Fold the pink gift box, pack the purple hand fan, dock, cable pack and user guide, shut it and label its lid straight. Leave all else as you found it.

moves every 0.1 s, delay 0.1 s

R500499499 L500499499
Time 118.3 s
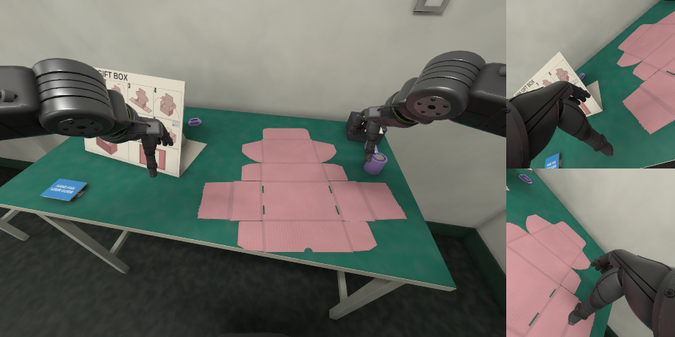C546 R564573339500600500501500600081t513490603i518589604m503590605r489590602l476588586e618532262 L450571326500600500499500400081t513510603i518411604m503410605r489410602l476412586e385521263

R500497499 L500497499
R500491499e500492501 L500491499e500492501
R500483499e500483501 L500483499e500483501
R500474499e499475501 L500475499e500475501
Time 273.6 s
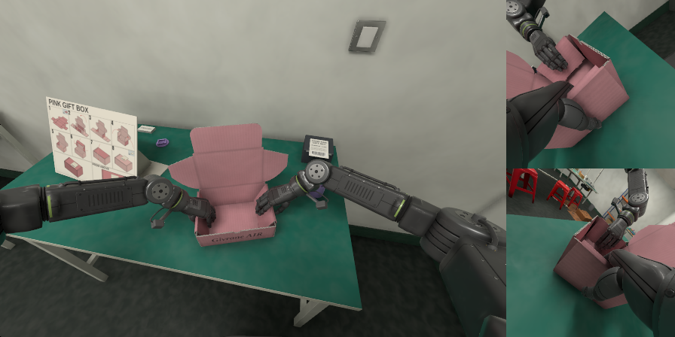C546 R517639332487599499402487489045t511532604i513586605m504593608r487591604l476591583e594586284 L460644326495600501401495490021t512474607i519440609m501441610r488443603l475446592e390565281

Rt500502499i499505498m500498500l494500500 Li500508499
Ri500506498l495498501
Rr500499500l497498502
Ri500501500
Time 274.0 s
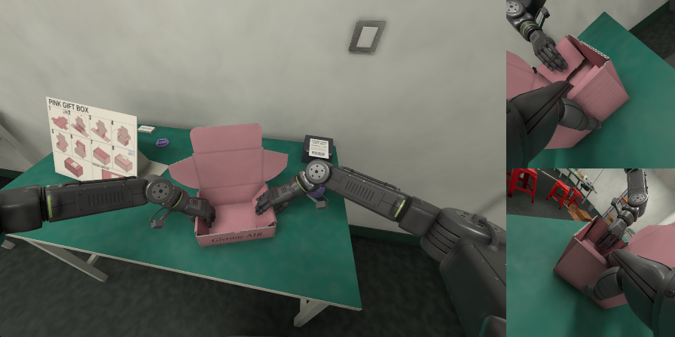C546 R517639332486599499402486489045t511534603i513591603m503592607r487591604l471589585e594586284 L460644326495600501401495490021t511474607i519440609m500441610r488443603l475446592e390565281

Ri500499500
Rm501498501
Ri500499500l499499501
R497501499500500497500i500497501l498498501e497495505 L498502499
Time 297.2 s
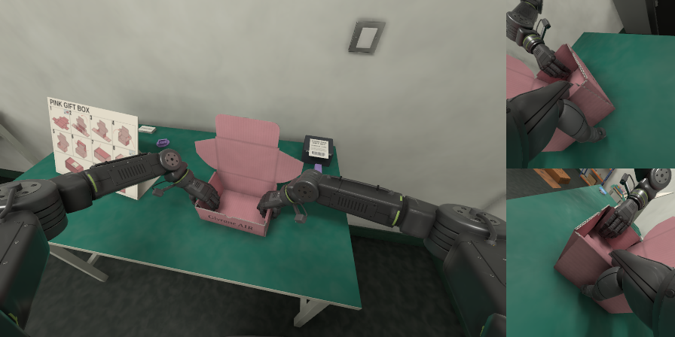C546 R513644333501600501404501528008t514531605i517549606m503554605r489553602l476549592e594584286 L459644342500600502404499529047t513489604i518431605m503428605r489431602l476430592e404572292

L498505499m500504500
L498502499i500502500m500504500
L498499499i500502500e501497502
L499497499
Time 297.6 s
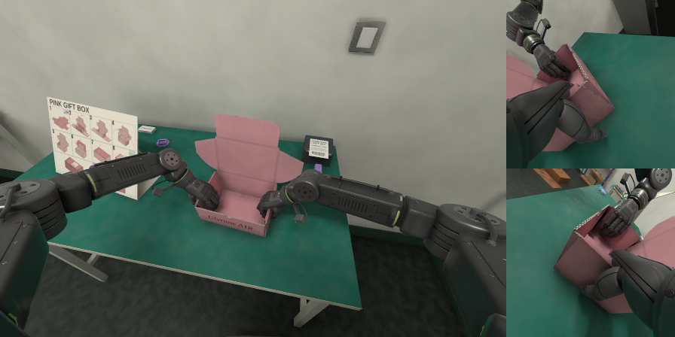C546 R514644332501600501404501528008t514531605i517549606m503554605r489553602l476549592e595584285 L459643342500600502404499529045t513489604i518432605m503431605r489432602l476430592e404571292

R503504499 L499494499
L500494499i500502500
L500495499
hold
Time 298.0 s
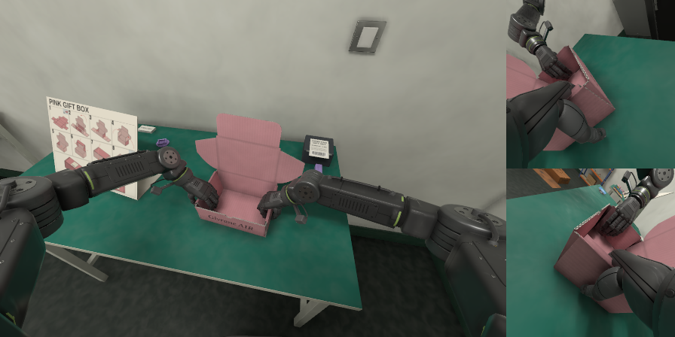C546 R514644332501600501404501529008t514531605i517549606m503554605r489553602l476549592e595584285 L458641341500600501404499529045t513489604i518432605m503432605r489432602l477430592e403570291

hold
hold
R502507499499501500500t499507498i500495498r500499500
R502509499499501499500
R502511499498501497500t499508498i500494498m500499500
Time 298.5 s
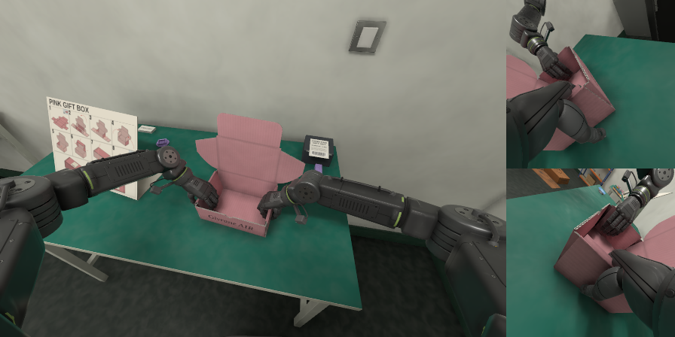C546 R514644332501600501404501529008t514531605i518549605m503554605r489552602l476549592e595584285 L458641341500600501404500529045t513489604i518432605m503432605r489432602l477430592e403570291

R502512500497500496500r500499500l500499499
R501514500497500495500
R501515500497500494500t499508497
R501515499497500494500
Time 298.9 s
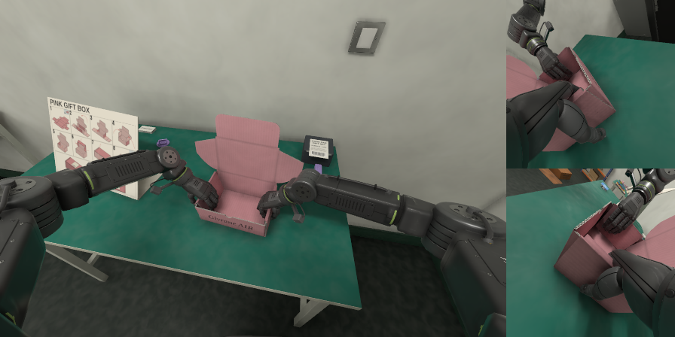C546 R513644333506600500405506529007t514531605i518549606m503553605r489551602l476548591e593584287 L458641342500600501404500529045t513489604i518432605m503432605r489432602l477430592e403570292

R502515499496500494500 Li499502500
hold
hold
hold
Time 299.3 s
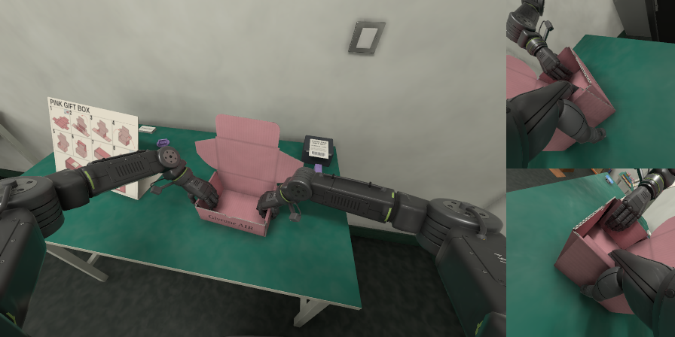C546 R514645333511599500405511529007t514531604i518548605m503553605r489551602l476548591e592583289 L458641342500600500404500529044t513489604i517433605m503432605r489432602l477430592e403570292

L501499501501500503500i500501500
L501497500501500505500
L501497500501500505500
Li501501500
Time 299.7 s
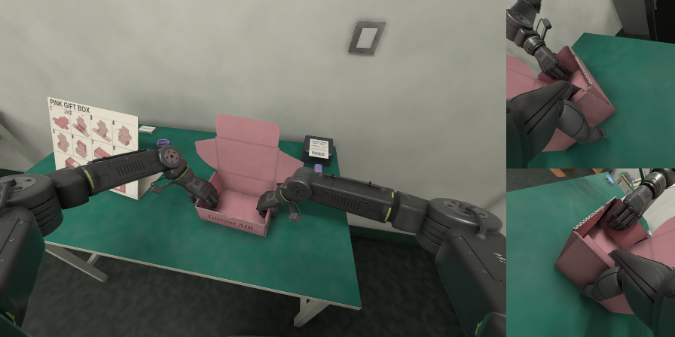C546 R514645333512599500405511529007t514531604i518548605m503553605r489551602l476548591e591583289 L458640342496600501404495529044t513489604i517433605m503432605r489432602l477430592e403569293

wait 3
Li500501499
L500501502
hold
hold
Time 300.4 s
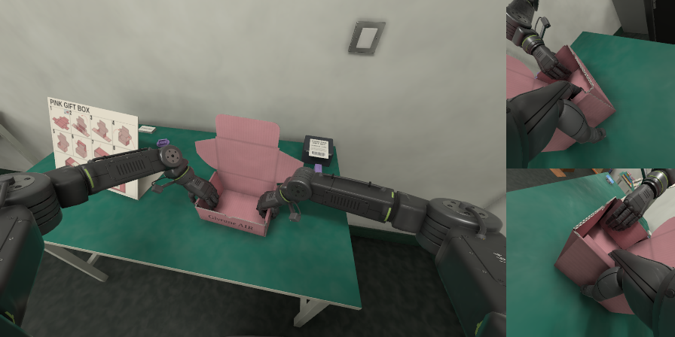C546 R514645333512599500405511529007t514531604i518548605m503553605r489551602l476548591e591583289 L458640342495600502404495529044t513489604i518433605m503432605r489432602l477430592e404569293

L501500501
hold
Li500500501
Li500493500m500493500r500493500l502501501
Li500494501m500483500r500486500l502491498
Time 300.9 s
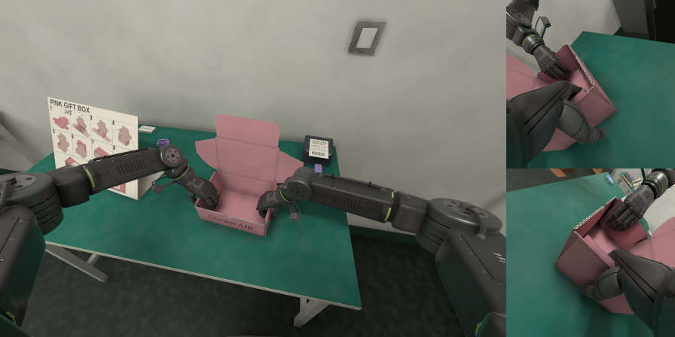C546 R514645333512599500405511529007t514531604i518548605m503553605r489551602l476548591e591583289 L458640342495600502404495529046t513489604i518431605m503431605r489431602l477430592e404569293

Li499491500m500483500l501489497
Li499494500m500485499r500490500l500488496
Li498494500r500493500l499491497
Lm500496500r500494500
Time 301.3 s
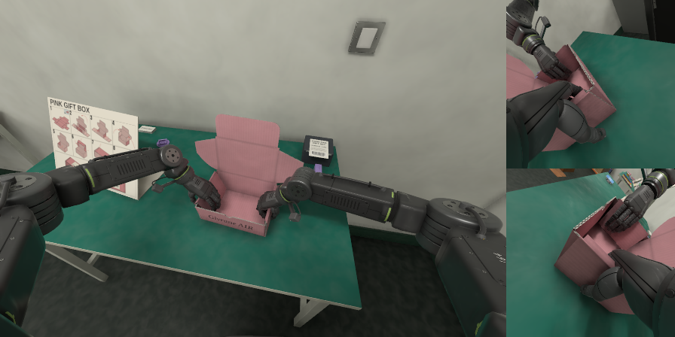C546 R514645333512599500405511529007t514531604i518548605m503553605r489551602l476548591e591583289 L458640342495600502404495529060t513489604i517421605m503412605r489416602l478417588e404569293

Li500500501r500495500l499495498
Li501502501r500496500
Li503503501
Li504502501
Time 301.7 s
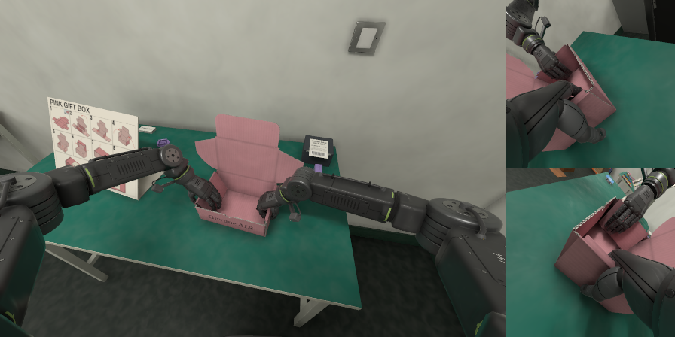C546 R514645333512599500405511529007t514531604i518548605m503553605r489551602l476548591e591583289 L458640342495600502404495529062t513489604i517420606m503410605r489410602l477413586e404569293

Li504501501
Li502500501
Li499496499
Li496489497
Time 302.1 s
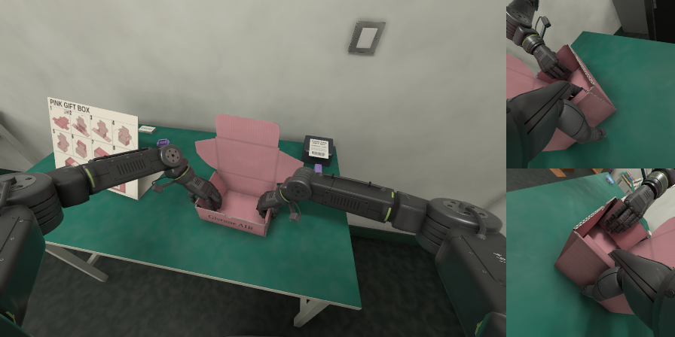C546 R514645333512599500405511529007t514531604i518548605m503553605r489551602l476548591e591583289 L458640342495600502404495529063t513489604i521418607m503410605r489410602l477412586e404569293

Li493487495
Lt502485500i492491496
Lt501483501i494493496
Lt501483501i502500500
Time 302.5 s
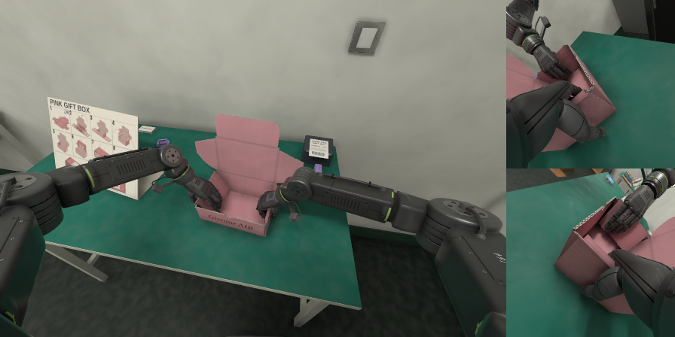C546 R514645333512599500405511529007t514531604i518548605m503553605r489551602l476548591e591583289 L458640342495600502404495529058t514480605i513408602m503410605r489410602l477412586e404569293

Lt501488500i504502502
Li504504502
Li502504502
Lm501502500
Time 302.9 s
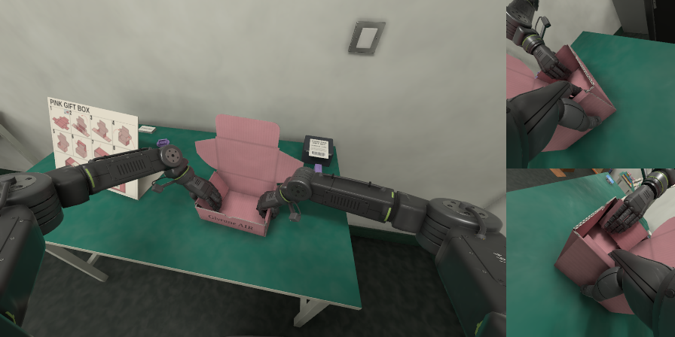C546 R514645333512599500405511529007t514531604i518548605m503553605r489551602l476548591e591583289 L458640342495600502404495529045t515469605i517412604m503410605r489410602l477412586e404569293

Lt500498500i502499500m500501500
Lt501494498
Lt501493497
Lt500495497
Li499500500
Lt500495497
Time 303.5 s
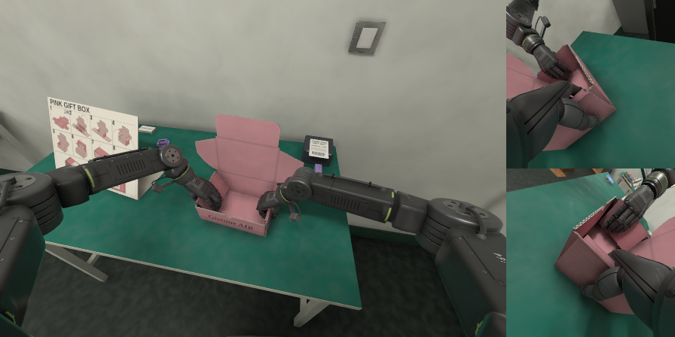C546 R514645333512599500405511529007t514531604i518548605m503553605r489551602l476548591e592583289 L458640342495600502404495529044t515467604i519411604m503410605r489410602l477412586e404569293

Lt501492496
Lt502487495i500502500m500508500r500506500l500506503
Lt505473486i500505501m500517501r500514502l499513506
Lt505472485i501517504r499517502l496515506
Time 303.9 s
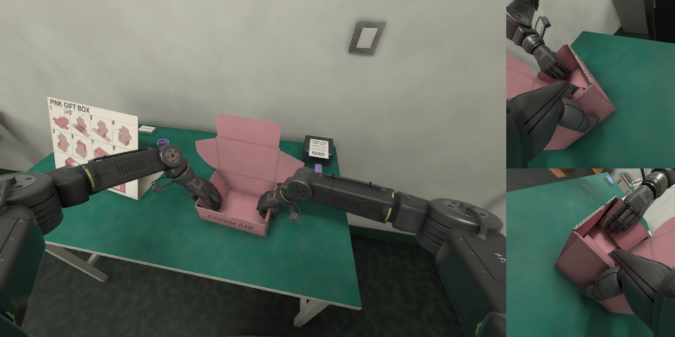C546 R514645333511599500405511529007t514531604i518548605m503553605r489551602l476548591e592583289 L458640342495600502404495529039t515465602i518412605m503413605r489413602l476415587e404569293

Lt505472484i502517503m499514501r497517501l498515505
Lt505472483i502517502m499516498r498517500l500510502
Lt505472482i500517500m498516497r499516498l502508501
Li499517499m500515497r500516497
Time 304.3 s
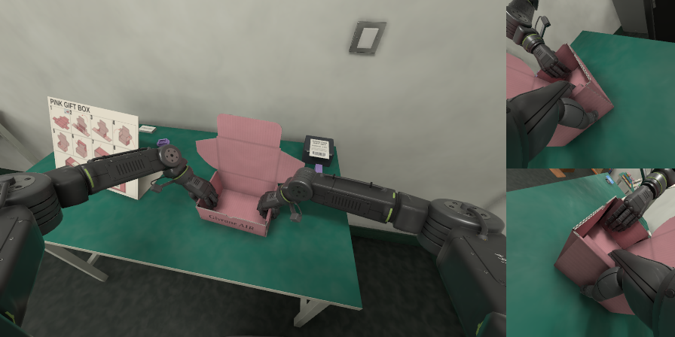C546 R514645333511599500405511529008t514530605i518548605m503553605r489551602l476548591e593583288 L457641342495600502404494529014t516458601i520431608m502433605r487433604l474432593e404569293

Li499516498m501513497r501516496l501504500
Li499516496m502511497r502515495l501504499
Li499516496m501508498r503513496
hold
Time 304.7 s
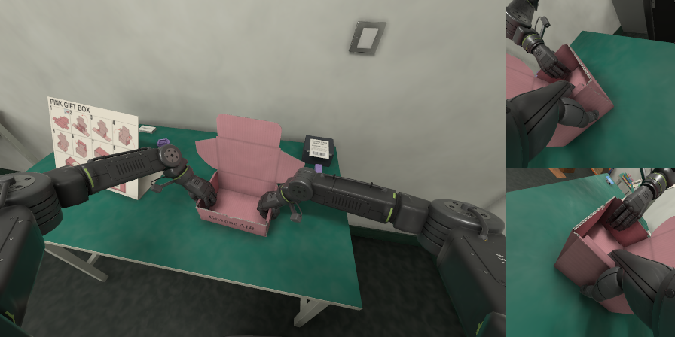C546 R514645333511599500405510529008t514530605i518548605m503553605r489551602l476548591e592583288 L458641342495600502404494529004t517459602i519443607m503443604r487444602l476438593e404569293

Li498516495l501503499
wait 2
L505500499t499490495i499508498m501498501r502500500l500503500
L506500499t496500499i499510497m501499501r502501500l500508500
L506500499t496496498i499511497m501500501l500508500
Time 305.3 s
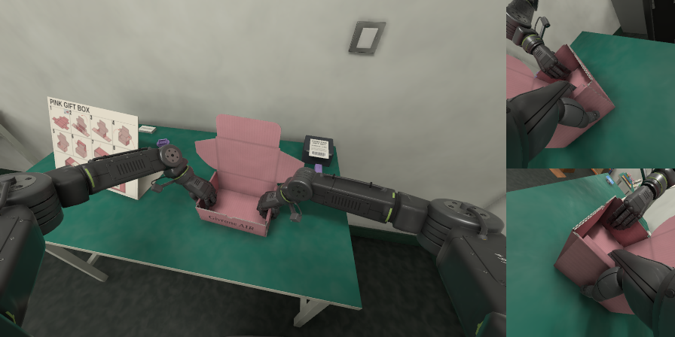C546 R514645333511599500405511529008t514530605i518548605m503553605r489551602l476548591e592583288 L458641342495600502405494529005t517462603i519445607m503443604r489445602l477442591e404569293

L505500500500500499500t497494498i499508498
L502500501499500495500t498491497
L501501502497500491500
L500501502496500488500
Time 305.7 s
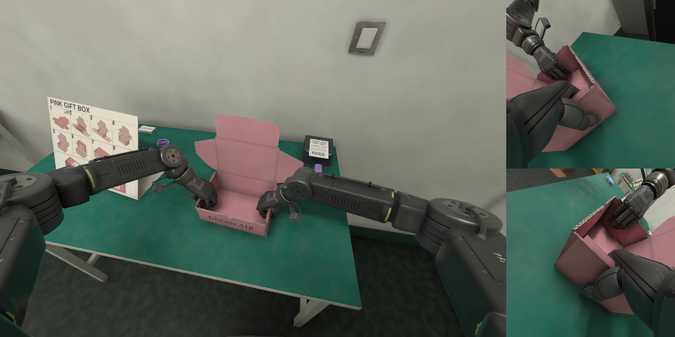C546 R514645333512599500405511528008t514530605i518548605m503553605r489551602l476548591e592583289 L459640342498600501404498529008t516467605i518449606m504444605r490446602l477449591e404570293

L500501502496500487500t499490496i500503499
L500502502496500487500
L500502502497499488500
L501501501498499492500t499490496l500501500
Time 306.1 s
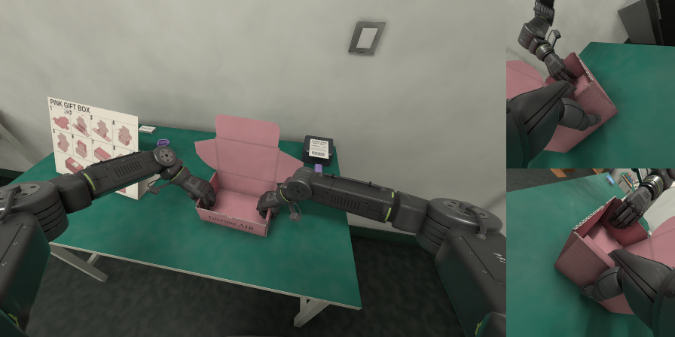C546 R514645333512599500405511528008t514530605i518548605m503553605r489551602l476548591e592583289 L459641342513599496405514529008t516467604i518449606m504444605r490446602l477448592e404575291

Li499502499l499501500
Lt499488496
Li500502500
Li500502500
L501502501
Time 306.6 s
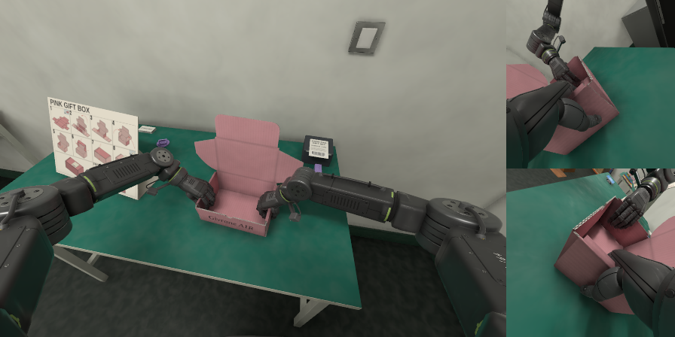C546 R514645333512599500405511528008t514530605i518548605m503553605r489551602l476548591e591583289 L459640342517598495406518529009t516468605i518449606m504444605r490446602l476447592e404575291

L501505501
L501508501
L500510501
R502513499 L500512501
L500514501
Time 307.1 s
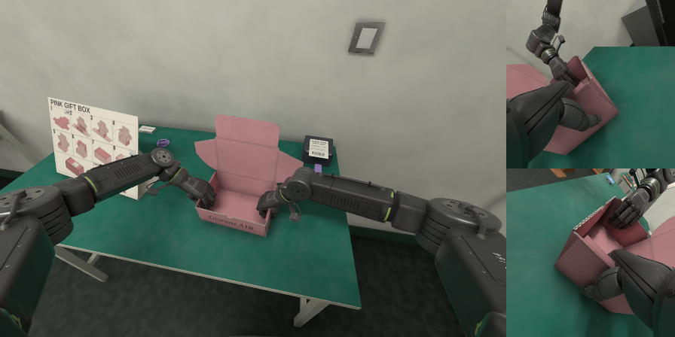C546 R514645334512599500405511528008t514530604i518548605m503553605r489551602l475548591e591583289 L459641343517598496406517530009t516468605i518449606m504444605r490446602l475447592e404576292

L500516501t498489497i500507498l502502500
hold
hold
Lt498488496
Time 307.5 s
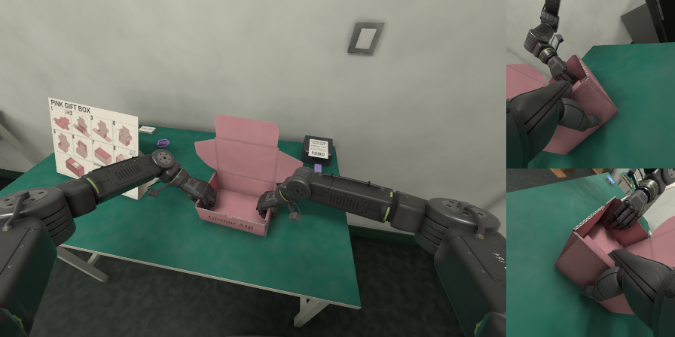C546 R513645334512599499405511528008t514530604i518548605m503553605r489551602l475547591e591584290 L459642343517598497406517530009t515469605i518452605m504444605r490446602l476448592e405577292

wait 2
L498514501496498498500
L498516501496498497500
L498518501e507508502
L498519501
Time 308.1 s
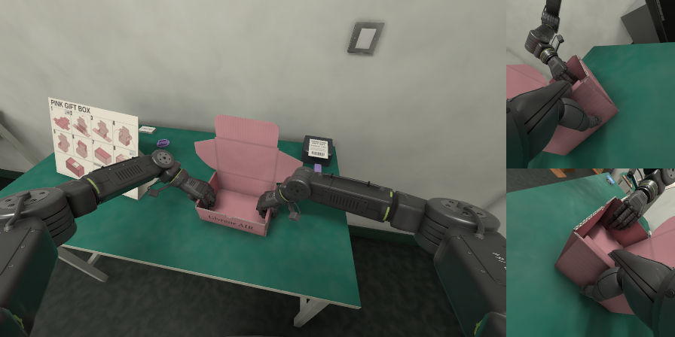C546 R513645334512599499405511528008t513530604i518548605m503553605r489551602l475548591e590584290 L459642343519598497407519530010t515470605i518452605m504444605r490446602l476448592e405577292

L497519501496498498500
R499502503500500500500 L499502503499500500500
hold
hold
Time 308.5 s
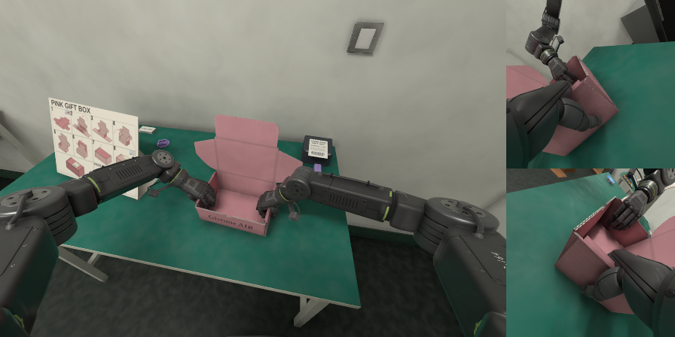C546 R513644334512599500405512528008t514530604i518548606m503553605r489551602l475548591e590583290 L459642343518598497407518532009t516470605i518452605m504444605r490446602l476448592e404576292

hold
hold
Lt499494498i500502499
Lt500499500i500499500l499500500
Lt500501500m500499500r500499500l500499500
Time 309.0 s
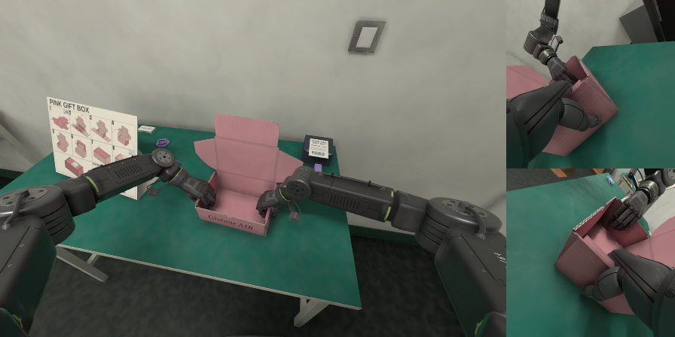C546 R513644333512599500405511528008t514530605i518548606m503553605r489551602l476548591e591583289 L459642343518598497407518532010t516470605i518451605m504444605r490446602l477448592e405576291

Lt500501500i500498500m500498500r500498500l500498500
Lt499502500i500498500m500497500r500497500l500497500
Lt499502500i500498500m500496500r500496500l500497500
Lt498509499i500493499m500494500r500494500l501495500
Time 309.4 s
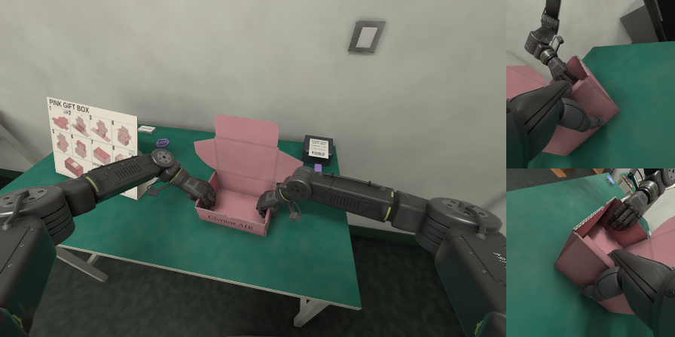C546 R513644333512599500405511528008t514530605i518548606m503553605r489551602l476548591e591583289 L459642343519598497407519531016t516473606i518448606m504441605r490444602l476446592e404576291

Lt498507499i499493499m500496500r500496500l501495500
Lt498505499i499494499m500499500r500499500l500494499
Lt498501499i499497499m500502500r500503500l500496499
Li499499500m500504501
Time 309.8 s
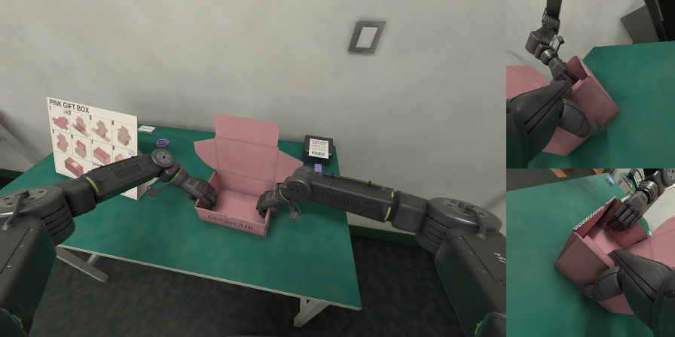C546 R513644333512599500405511528008t514530605i518548605m503553605r489551602l476548591e591583289 L459642343519598497407519531028t514479605i518440605m504437605r490439602l477439592e405576291

Li499501500m500505500
Rt498509498i499496499r500499500 Li500502500
Li501503500l500501500
hold
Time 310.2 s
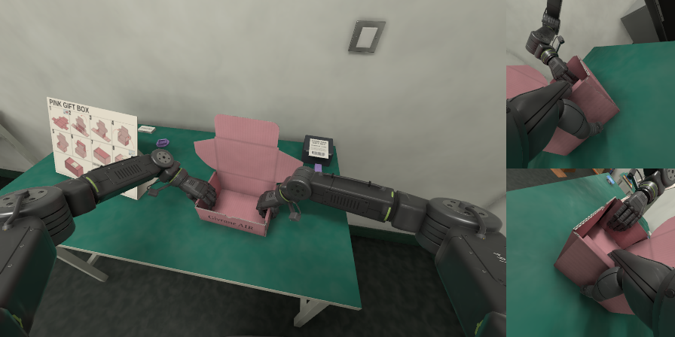C546 R513644333512599500405511528008t514530605i518548606m503553605r489551602l476548591e591583289 L459642343519598497407519531025t513479604i517440605m504441605r490442602l477438591e405576291

Ll500502501
hold
Lm499501500l500502501
L499502500t500507501i500493501m499493500r500493500l500495500
R500505501 L499501500t500513501i499486501m499487500r500489500l500487499
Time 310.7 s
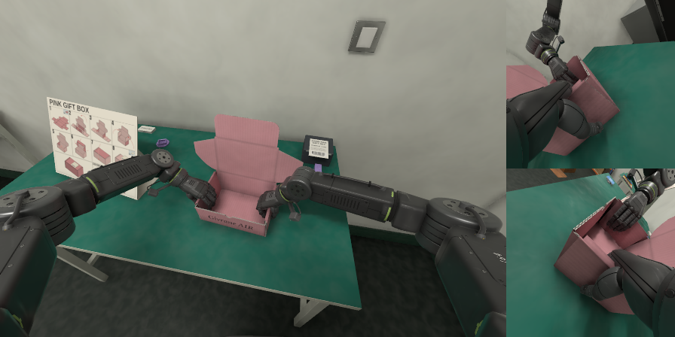C546 R513644333512599500405511528008t514530605i517548606m503553605r489550602l476548591e591583289 L459642343519598497407519531025t513479604i518442605m503442605r490442602l477439592e405576291

R500506501 L499500500t500517500i500482500m500482500r500484500l499482498
R500508501 L500499500t500518500i500483500m500483500r500482500l500479494
L500498500i500490499r500490500l500485494
R500508500 L500498500r500492500l501491495
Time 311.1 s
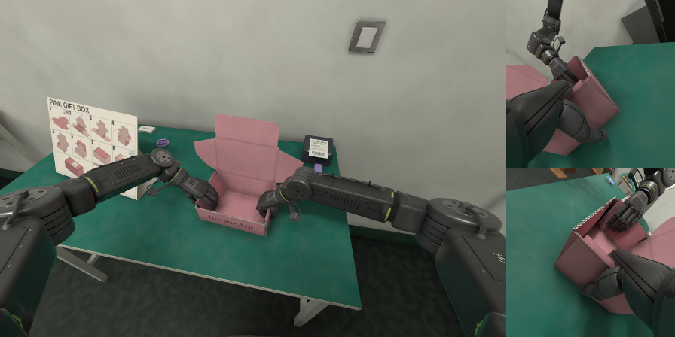C546 R513645334511599501405511528008t514530605i517548606m503553605r489550602l476548591e591583289 L459641343519598496407519531063t513498605i518421606m503422606r490423602l477418589e405576291

L499498500m501498500r500497500l500501501
L499498501m501500500l500506503
Ll500505503
L500499501
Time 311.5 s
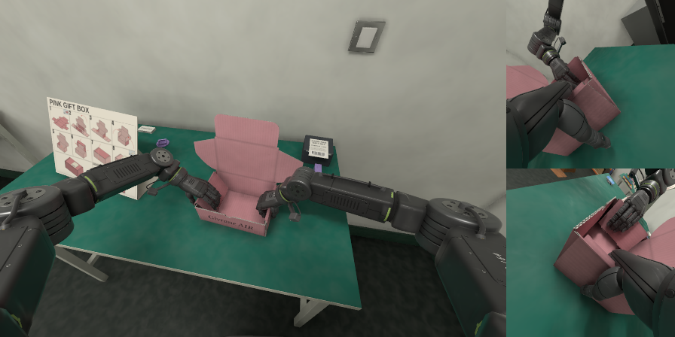C546 R513645334511599501405511528008t514530605i517548606m503553605r489550602l476548591e591583289 L459641343519598496407519530071t513502605i518419605m504419605r490419602l477417588e404575291

L500499500499498500500
L501498499498494501500i500501501
L504497498497491500500
L510495498497490498500
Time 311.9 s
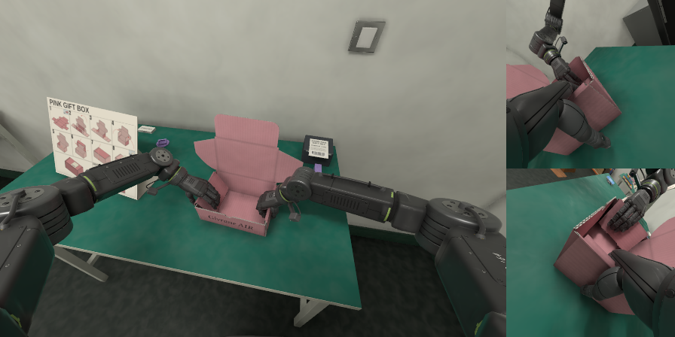C546 R513645334511599501405511528008t514530605i517548606m503553605r489550602l476548591e591583289 L459640343518598495405519526071t513502605i518419605m504419605r490419602l477418589e403575290

L513492498498490495500
L513488499499490493500
L510485500499489492500
L505483501499489490500
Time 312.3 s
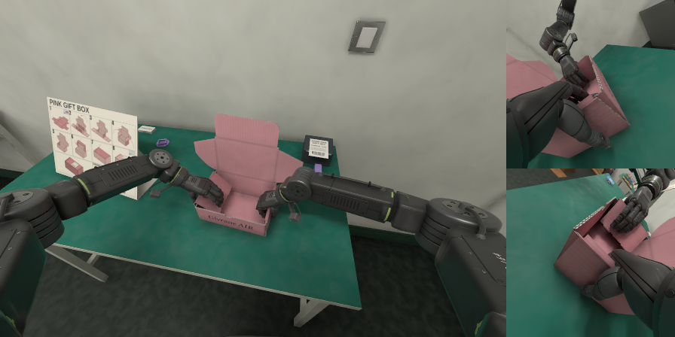C546 R513645334511599501405511528008t514530605i517548606m503553605r489550602l476548591e591583289 L464637342525597496404525514070t513502605i518420606m504419605r490419602l477418589e400575288

L500483501499489489500
L495483500499489488500
L490483500499489490500t500494501i500501500m500501500r500504500l500504502
L486483501500490491500t500485502i500505501m500504500r500505500
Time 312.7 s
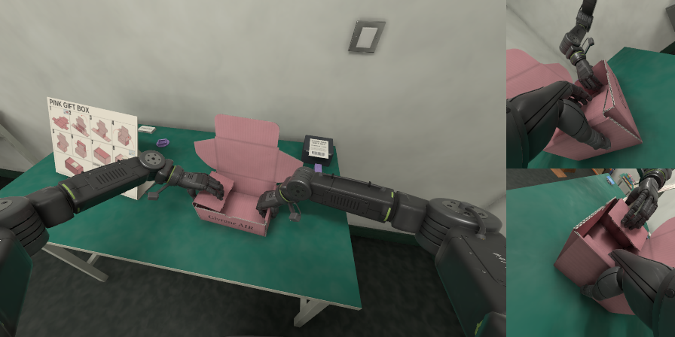C546 R513645334511599501405511528008t514530605i517548606m503553605r489550602l476548591e591583288 L464630342537593499407537500071t513503605i518420606m504419605r490419602l477418589e394576282

L481483502500492494500t501477501i500509501m500506500
L477484504500493497500t501481500
L476478502499493501500t500510498i500495499m500497500r500496500l500497499e485483489
L479466499499492505500t500520498
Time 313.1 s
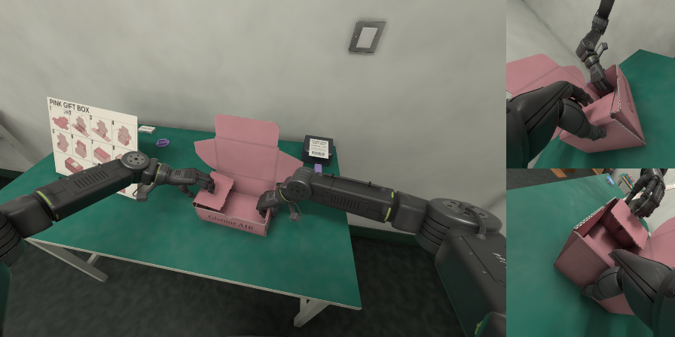C546 R513645334511599501405511528008t514530605i517548606m503553605r489550602l476548591e591583289 L457624343543590503410543491045t513484606i517428607m504425605r490423602l477422591e389573277

L488456492498491509500t500523497
L498452486497489512500t500508499
L511456481496487513500t500499500
L525463477496486512500
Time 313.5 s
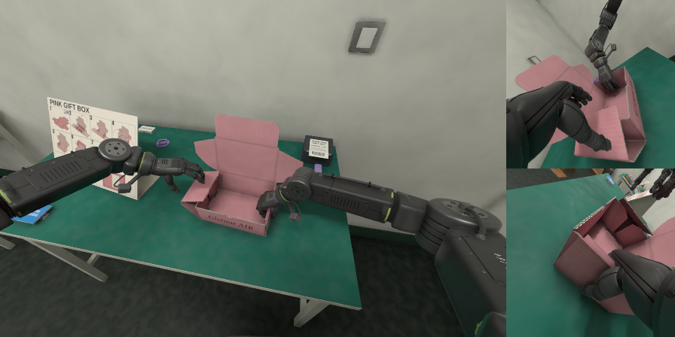C546 R513645334511599501405511528008t514530605i517548606m503553605r489550602l476548591e591583289 L453609340532595505408532479074t513506604i518419606m504420605r490419602l477419589e382561272

L536472474496486511500e497470500
L543481472496485509500t500499500
L546489472497484507500
L547497472497482505500
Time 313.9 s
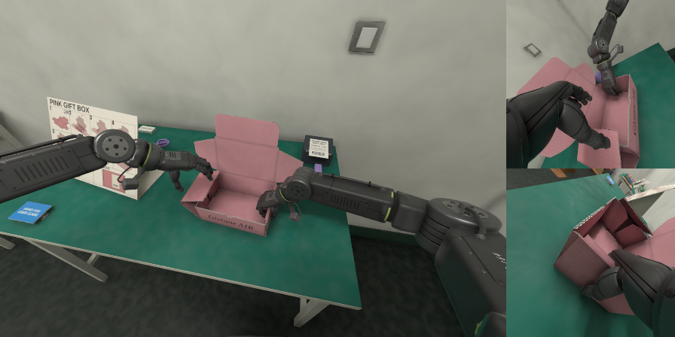C546 R513644334511599501405511528008t514530605i517548606m503553605r489550602l476548591e591583289 L465600331517598506410518461070t513502605i518419606m504420605r490419602l477419589e382551273

L547503473498481503500
L547508473499481501500
L539507479500484499500
L523504488
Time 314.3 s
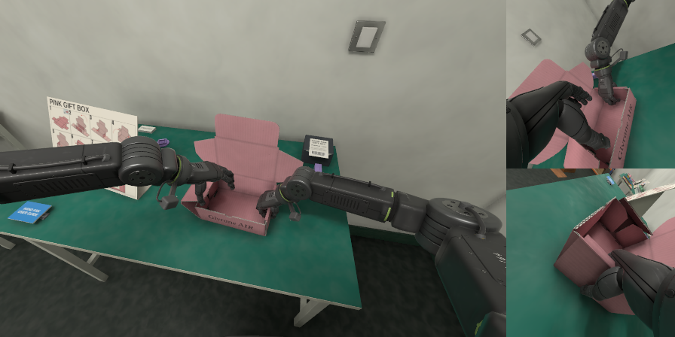C546 R513644334511599501405511528008t514530605i517548606m503553605r489550602l476548591e591583289 L481601321511599507420513442070t513502604i517419606m504420605r490419602l477419589e388550282

hold
hold
hold
hold
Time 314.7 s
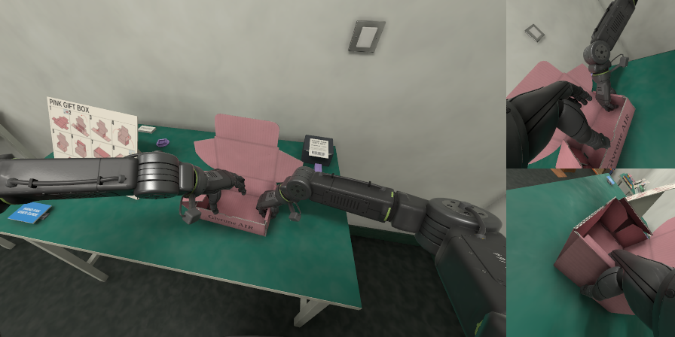C546 R513644334511599501405511528008t514530605i517548606m503553605r489550602l476548591e591583289 L485602319512599508423514437070t513502604i517419606m504420605r490419602l477419589e390551283

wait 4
L499501500t504498501i500498499m500499500
Lt526484500i501487496m500492500r500497499l499499500
Lt545460490i503476490m500478497r499488498l498496498
Lt545439474i504469482m500466491r497471490l494489494
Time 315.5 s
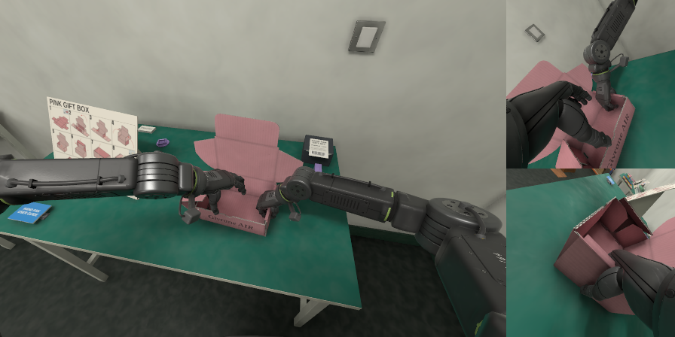C546 R513644334511599501405511528008t514530605i517548606m503553605r489550602l476548591e591583289 L485602319512599508423514437069t527495606i518412604m504415606r490418602l477419589e389551283

Lt519430461i504473481m500462482r496466483l492483488
Lt491443465m500477487r497473483l492483486
Lt482466479i501492492m500488491r498487489l494487487
Lt487488493i499501500m500498498
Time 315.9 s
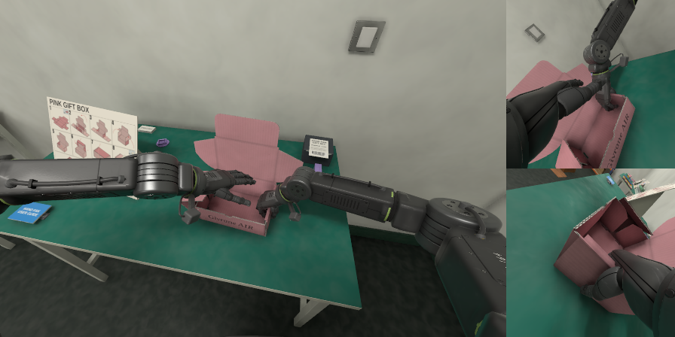C546 R513644334511599501405511528008t514530605i517548606m503553605r489550602l476548591e591583289 L485602319512599508423514437029t557421567i522381584m504376591r486382586l469403579e389551283

Lt495504504i495518515m499518511r500506505l498496496
Lt495518510i492544523m499559513r502537517l501515509
Lt488529510i494566518m501583486r505574503l508551509
Lt477537502i497559507m502568462r505576472l513566486
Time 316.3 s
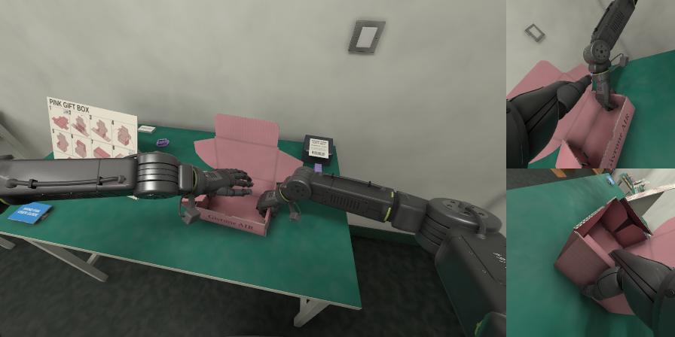C546 R513644334511599501405511528008t514530605i517548606m503553605r489550602l476548591e591583289 L485602319512599508423514437001t546424571i516410604m502412605r487401597l468406581e389551283

Lt476533496i499534499r504550458l512551468
Lt482521496
Lt491509497i500505499m501501494
Lt495503497r500501495l501501495
